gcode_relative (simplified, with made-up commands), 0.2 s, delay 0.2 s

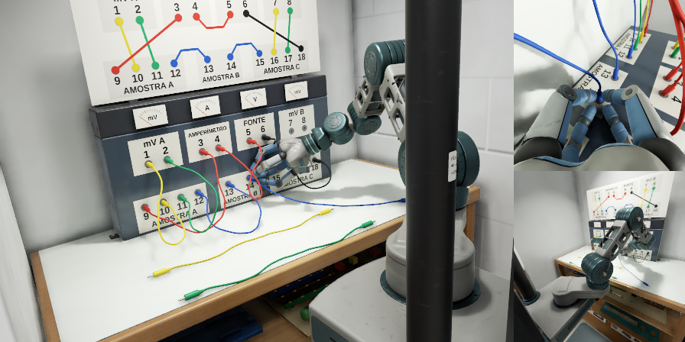R 664 -50 87, 56 69 -45, 60 3 80, 22, tips 0 -19 157, 19 0 158, 0 21 158, -21 0 158. Base. Camera -341 549 441, 83 -49 -28, -53 -84 -10

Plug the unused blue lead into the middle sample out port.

G91 G1 X-31.2 Y-4.7 Z3.7 A-2.3 B-0.1 C0.0 S26.6
M100 (middle) 0.0 -3.0 -1.4
M100 (ring) 3.9 0.0 -1.5
